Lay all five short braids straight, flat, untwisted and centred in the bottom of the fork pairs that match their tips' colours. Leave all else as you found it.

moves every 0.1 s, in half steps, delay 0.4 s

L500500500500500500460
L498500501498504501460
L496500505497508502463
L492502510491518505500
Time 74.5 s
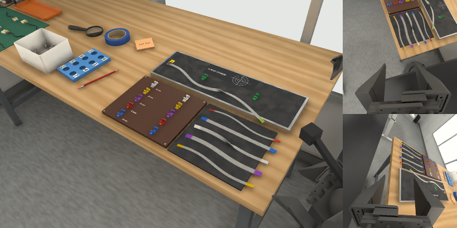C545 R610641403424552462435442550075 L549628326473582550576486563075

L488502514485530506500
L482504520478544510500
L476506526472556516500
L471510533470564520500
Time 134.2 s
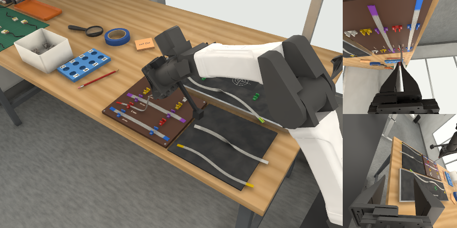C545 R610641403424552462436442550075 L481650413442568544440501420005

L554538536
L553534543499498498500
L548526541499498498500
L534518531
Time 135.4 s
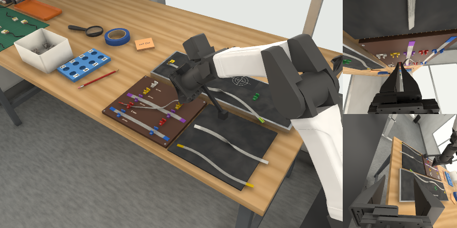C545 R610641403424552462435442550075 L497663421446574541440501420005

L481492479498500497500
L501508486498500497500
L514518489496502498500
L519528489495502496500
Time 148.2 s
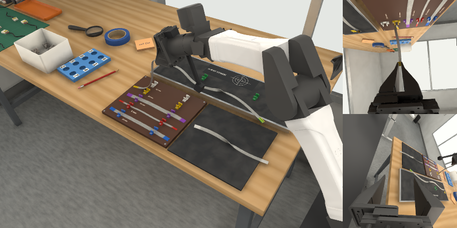C545 R610641404424552462435442550075 L483637437430548553440501420007

hold
hold
hold
hold
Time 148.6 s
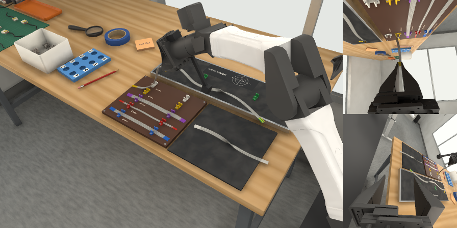C545 R610641403424552462436442550075 L486639435433555550440501420007

L491500493498500497500
L483498487497500495500
L481496483496500493500
L480498482495500491500
L483502482493500492500
L490504483494500494500
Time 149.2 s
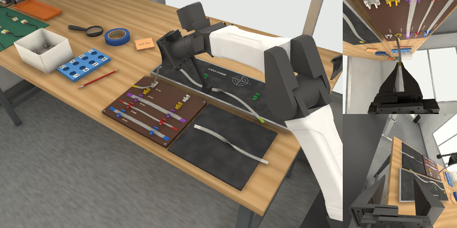C545 R610641403424552462435442550075 L485640434434557550440501420007

L494506485495500496500
L496506489497500495500
hold
hold
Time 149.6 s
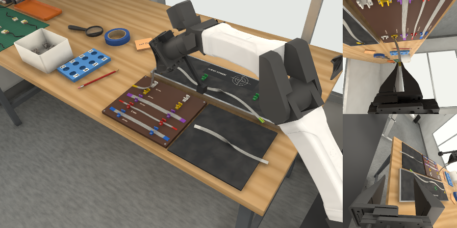C545 R610641403424552462435442550075 L482639431437561547441501420007

hold
hold
hold
L506504503500502500500
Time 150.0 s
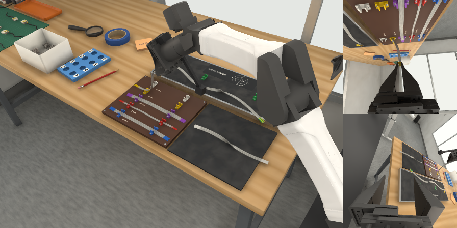C545 R610641403424552462435442550075 L481640429438563546441501419007

L510504508
L510504508
L512504509
L518514503
L522524494
L523528488
L520524491
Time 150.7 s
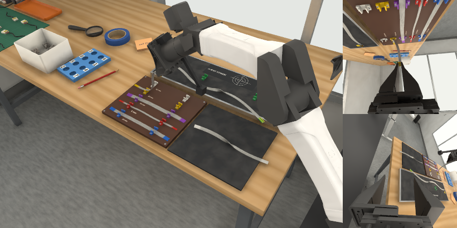C545 R610641403424552462435442550075 L483640431438563547440501420007

L512516493
L505506497
hold
hold
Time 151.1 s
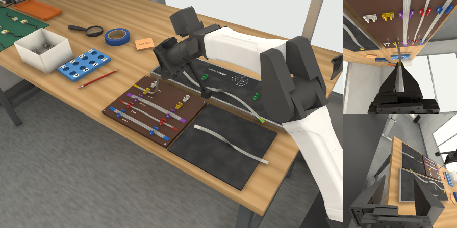C545 R610641404424552462436442550075 L487644430439564547440501420007

L513508499498500497500
L529522502496500493500
L546534503491498489500
L557542506491498489500
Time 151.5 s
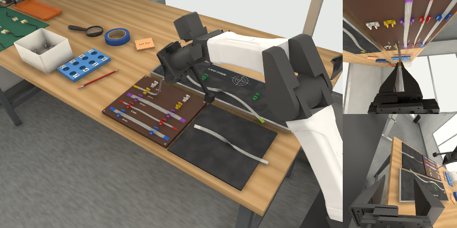C545 R610641403424552462435442550075 L488647429439564547440501420007

L559544514492500491500
L557540522494500494500
L555540530495500496500
L553538534
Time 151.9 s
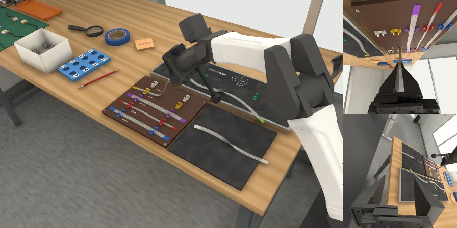C545 R610641403424552462435442550075 L494651430442568544440501420007

L546536535498500497500
L540530532
L529520522
L511508507497498499500
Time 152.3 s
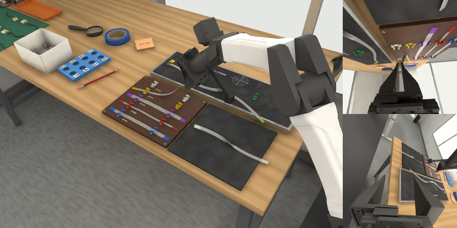C545 R610641403424552462435442550075 L505659434445572542440501420007

L489496490
L468486473498498497500
L453478460498500497500
L447470454498500497500
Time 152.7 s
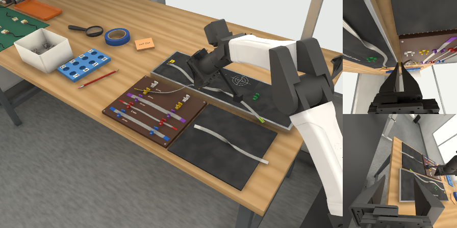C545 R610641403424552462436442550075 L511663440446573542440501420006

L447470454
L453472460498500497500
L466482469
L483494480496500498500
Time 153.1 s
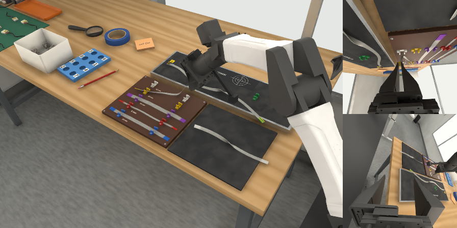C545 R610641404424552462436442550075 L505660435447574540441501420006

L504510486496502498500
L519522489497502495500
L521528488
L517526490498500497500
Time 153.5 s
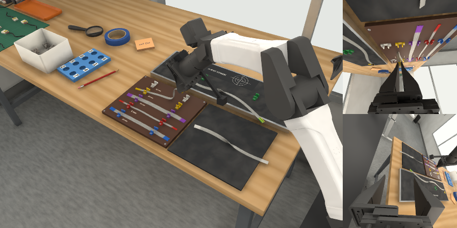C545 R610641403424552462435442550075 L498656428448576539441501419006

L511514496
L506506499
hold
hold
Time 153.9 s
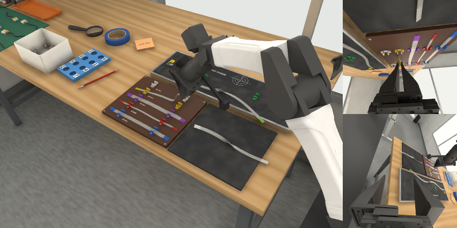C545 R610641404424552462435442550075 L501661425450578538440501420006

hold
L506498510
L515500521504500502500
L524504537
L530506547503500505500
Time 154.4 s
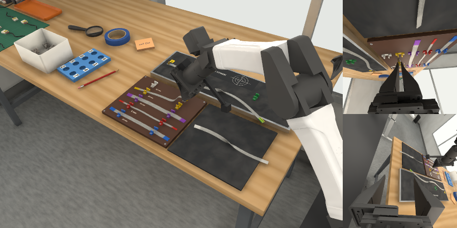C545 R610641403424552462436442550075 L501662425451578537440501420006

L535508556504500507500
L539510558504500507500
L537508555503498505500
L529506545502498503500
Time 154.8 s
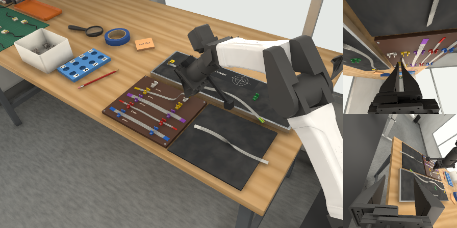C545 R610641403424552462436442550075 L505663431449577539440501420006

L515504529
L499500510
L477490485
L462482467
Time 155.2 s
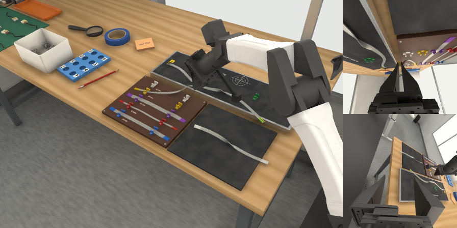C545 R610641403424552462435442550075 L511664441446574540441501420006

L447474450499500498500
L443468443
L445466442498500497500
L455470448498500497500
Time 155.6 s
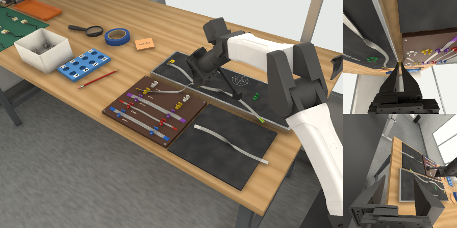C545 R610641403424552462436442550075 L508663440446574540441501419006

L468480461498500497500
L486494476498500497500
L505512485497502495500
L518526487
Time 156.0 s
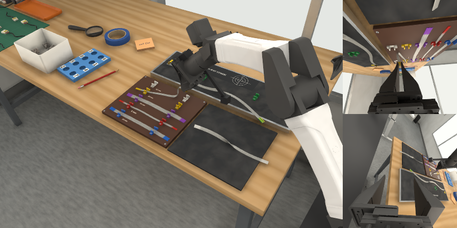C545 R610641403424552462435442550075 L499657429447575540441501419006

L521530488496502498500
L517524490498500497500
L510514494499500498500
hold
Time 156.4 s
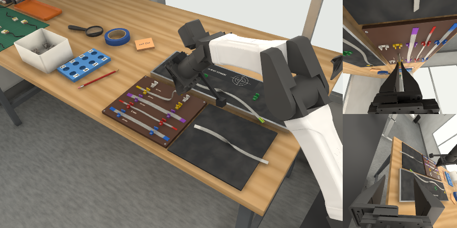C545 R610641403424552462435442550075 L498658425449577538440501420006

hold
hold
L503504498500500500500
L507510496499500498500
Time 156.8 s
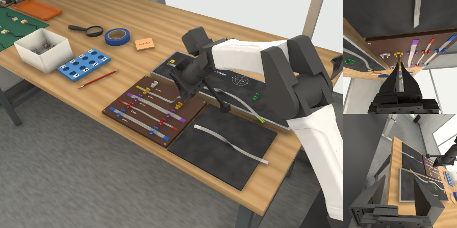C545 R610641403424552462435442550075 L501662424451578538440501420006

L510520494497500495500
L512522493496500493500
L511528491492500491500
L510528489490498487500
L508526490489498486500
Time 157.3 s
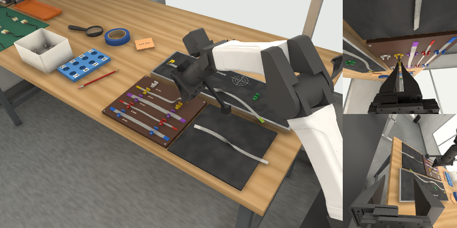C545 R610641404424552462436442550075 L502663423451579537440501420006

L508520493488500484500
L506514494489500486500
L505512497489500486500
L505510497491500489500
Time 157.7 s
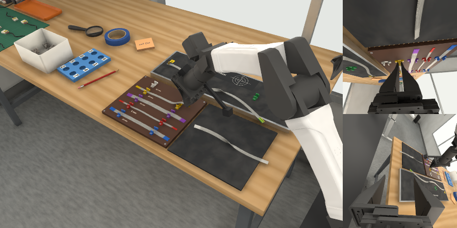C545 R610641403424552462435442550075 L503668422456584533441501419006

L503506498495500491500
hold
hold
hold
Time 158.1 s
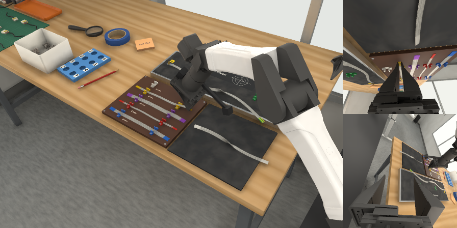C545 R610641403424552462435442550075 L504671421464589527441500419006

L498502497
L494502494
hold
L497498499500500500519
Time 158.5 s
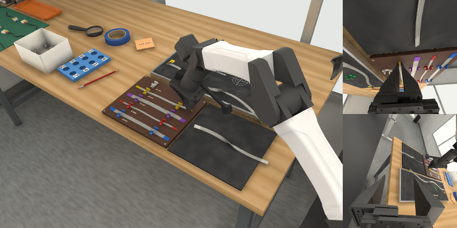C545 R610641403424552462435442550075 L505671421467591525441501420006

hold
hold
hold
L502494499
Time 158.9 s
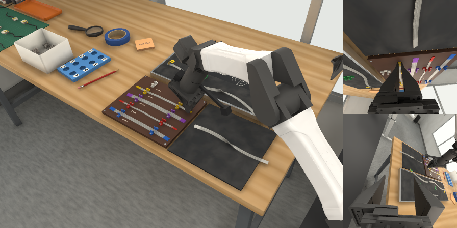C545 R610641403424552462435442550075 L504672420467591525441501419007

L510472494
L519450489
L530440480
L541446471
L557466450500500500500
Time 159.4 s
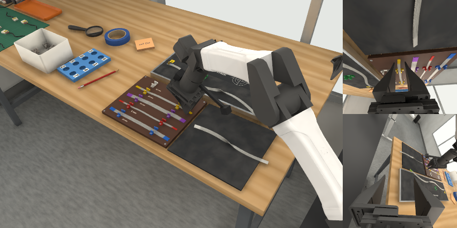C545 R610641403424552462435442550075 L504671420467591525441501419025

L566484431501498502500
L582496410502496503500
L592500397502496503500
L595502393500494504500
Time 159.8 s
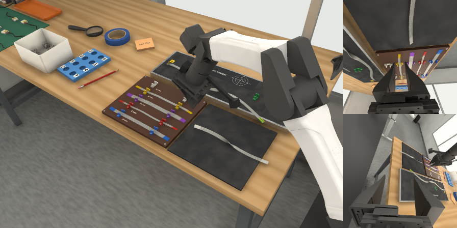C545 R610641403424552462435442550075 L511661416467591525441501420025

L592500399500494504500
L582500410500494504500
L572504421
L563516430499496503500
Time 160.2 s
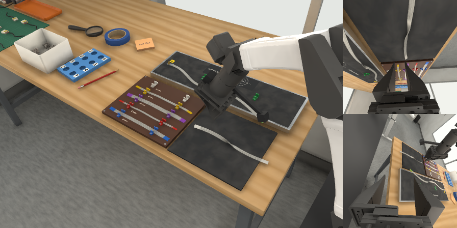C545 R610641403424552462435442550075 L526660399465590526442501419025

L560526437
L556536441501496502500
L550538447
L537534460501498502500
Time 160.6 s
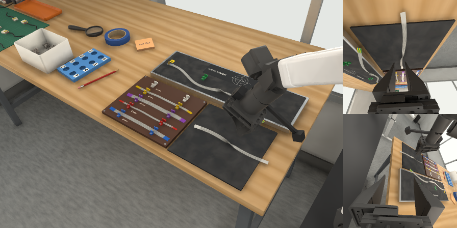C545 R610641403424552462435442550075 L542660383462589526444500417025

L526524473
L514514485
hold
hold
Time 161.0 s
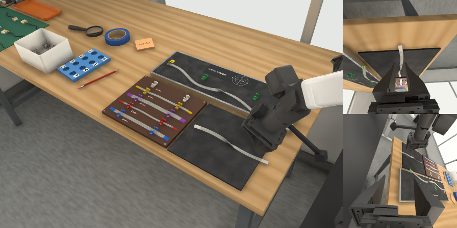C545 R610641404424552462436442550075 L552667373461589525446500416025

hold
L496506500
L496512500
L496518500
L496522500
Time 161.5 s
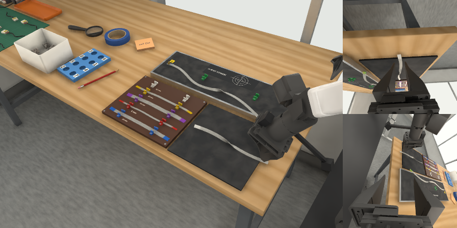C545 R610641403424552462435442550075 L554669370461588525446500416025

L497524499
L499520498
L499514498
L498508501
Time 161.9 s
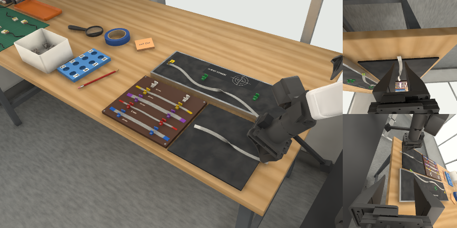C545 R610641403424552462435442550075 L554672370460588525446500416025

hold
L500502500
L500502500500500500484
hold
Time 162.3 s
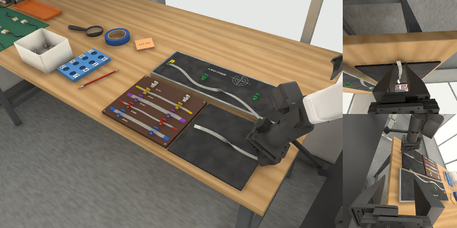C545 R610641403424552462436442550075 L553675370460588525446500416025

hold
L499502494497500502497
hold
L497502495498498501504
hold
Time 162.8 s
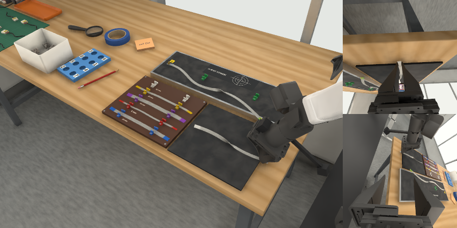C545 R610641403424552462435442550075 L554675371461588526446501416009

L500502496498500501500
hold
L500500500500500500500
hold
